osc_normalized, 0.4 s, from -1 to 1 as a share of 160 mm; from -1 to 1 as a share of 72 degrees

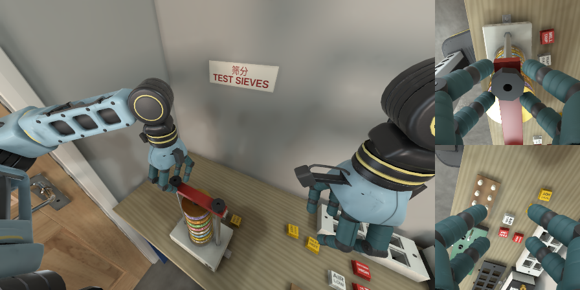R 302 -138 335, 0 -1 -100, 99 11 0, 37, tips 19 -26 131, 19 26 131, -19 26 131, -19 -26 131. L 354 199 285, 0 0 -100, 94 -35 0, 26, tips 19 21 131, 19 -20 131, -19 -20 131, -19 21 131. Base. Camera 137 22 602, 77 20 -61, 25 -97 0

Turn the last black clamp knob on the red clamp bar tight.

[0.000, 0.000, 0.000, 0.000, 0.000, 0.000, 0.35, 0.000, 0.000, 0.000, 0.000, 0.000, 0.000, 0.000, 0.000, 0.000, 0.000, 0.000, 0.000, 0.002, -0.001, 0.005, -0.002, 0.000, 0.654, 0.51, 0.000, 0.000, 0.000, 0.000, 0.000, 0.000, 0.000, 0.000, 0.000, 0.000, 0.000, 0.000, 0.000, 0.000, 0.000]
